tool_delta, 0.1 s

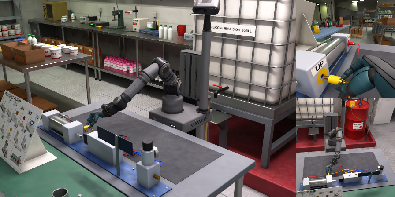R -339 758 1644, -53 70 -47, -67 0 75, 4, tips 13 28 104, 13 50 106, 5 38 54. Base. Camera 1696, -1 34 94, 100 2 0

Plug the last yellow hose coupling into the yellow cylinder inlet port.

R505500505500500500496t500507499i501493498m500500500
